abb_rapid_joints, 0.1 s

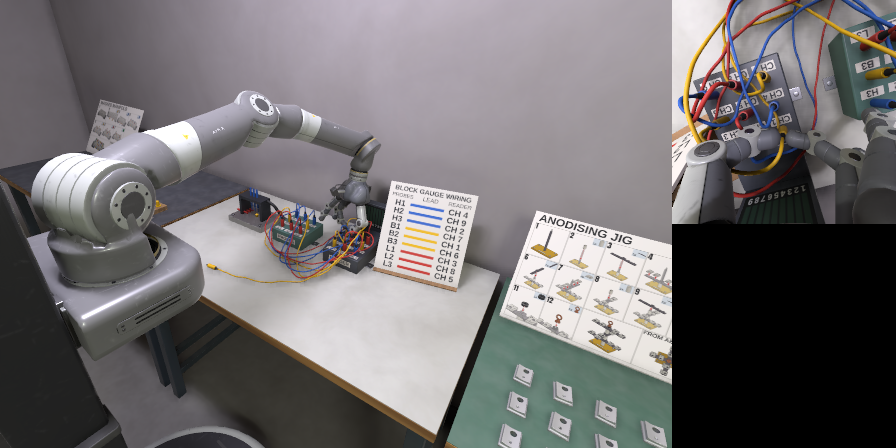R joints -19 80 -48 48 -101 -95 117, 747 27 80, -19 3 -98, 27 96 -2, 5, tips 0 -16 158, 30 106 170, 0 12 160, -30 107 170. Torso joints 850. Camera -100 -551 667, 70 52 -49, 61 -79 4
MoveAbsJ [-19.3,80.0,-48.1,48.2,-100.8,-94.7,117.2], vmax, fine, tool0;
g_MoveTo 5.2;
Set_thumb [0.0,-16.4,158.3];
Set_index [30.3,106.3,170.2];
Set_middle [0.0,12.1,159.9];
Set_ring [-30.3,107.1,169.8];
Set_torso [849.6];

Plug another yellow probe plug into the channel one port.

MoveAbsJ [-19.4,80.0,-48.2,48.4,-100.8,-94.5,117.0], vmax, fine, tool0;
g_MoveTo 23.0;
Set_thumb [0.0,-25.0,158.8];
Set_index [30.3,122.5,158.5];
Set_middle [0.0,22.6,159.9];
Set_ring [-30.3,122.3,158.9];
